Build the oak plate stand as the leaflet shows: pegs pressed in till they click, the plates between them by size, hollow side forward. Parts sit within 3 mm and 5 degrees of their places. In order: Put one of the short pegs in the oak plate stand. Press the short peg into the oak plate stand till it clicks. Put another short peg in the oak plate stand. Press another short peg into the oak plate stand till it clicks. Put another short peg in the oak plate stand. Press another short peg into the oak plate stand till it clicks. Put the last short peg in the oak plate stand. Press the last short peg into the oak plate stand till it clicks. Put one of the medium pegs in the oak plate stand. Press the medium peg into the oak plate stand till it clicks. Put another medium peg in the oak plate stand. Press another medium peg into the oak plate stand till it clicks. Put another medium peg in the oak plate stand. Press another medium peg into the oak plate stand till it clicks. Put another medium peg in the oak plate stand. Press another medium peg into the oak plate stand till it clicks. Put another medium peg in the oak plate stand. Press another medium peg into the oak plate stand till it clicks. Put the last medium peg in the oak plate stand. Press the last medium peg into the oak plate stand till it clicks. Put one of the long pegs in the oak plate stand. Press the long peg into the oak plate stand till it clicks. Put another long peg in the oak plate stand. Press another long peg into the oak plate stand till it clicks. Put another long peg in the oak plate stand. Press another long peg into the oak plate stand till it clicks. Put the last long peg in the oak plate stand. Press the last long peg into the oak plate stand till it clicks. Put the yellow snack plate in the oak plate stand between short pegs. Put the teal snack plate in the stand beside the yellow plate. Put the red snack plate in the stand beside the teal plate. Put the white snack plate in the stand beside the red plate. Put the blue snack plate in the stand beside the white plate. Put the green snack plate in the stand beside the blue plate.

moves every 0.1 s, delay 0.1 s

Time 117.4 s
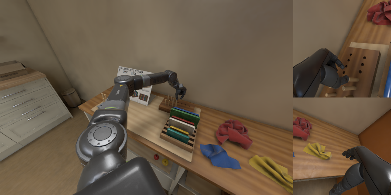C537 R630571252500600500586500550096t515488623i521606624m504606625r487607622l472604602e605534161 L558612405499600500406499466015t514476625i515436626m506457574r490460566l478461559e467559362 E560536

L456481496500499498500t500498500
L442485494t501494499
L440491493500499499500
L439495493500499500500t501496499
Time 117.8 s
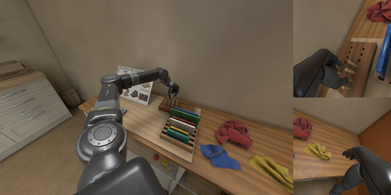C537 R630571252500600500586500550096t515488623i521606624m504606625r487607622l472604602e605534160 L540606403501600500407501464012t514473625i515436626m506457574r490460566l478461559e449556358 E560536

L439496494500499499500
L439495494500499499500
L440495494
L440495494500499500500
